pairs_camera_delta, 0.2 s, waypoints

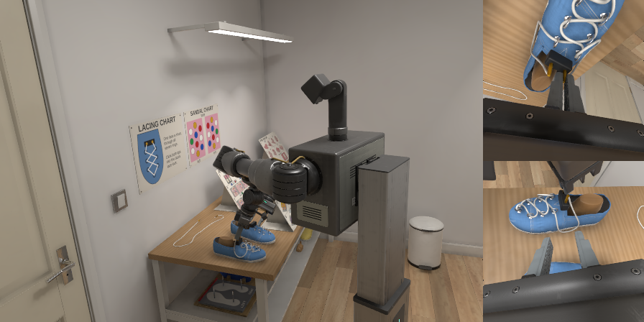R 66 297 1703, -51 81 -28, -85 -42 32, 36. L -19 349 1616, -35 90 27, -9 26 -96, 5. Base. Camera 852, -7 -96 -25

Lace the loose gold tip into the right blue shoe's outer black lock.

R: position x=+1 y=-1 z=+0 | L: position x=+1 y=-4 z=-2 rotation rx=+0.1 ry=+0.0 rz=+0.0 grip=-5
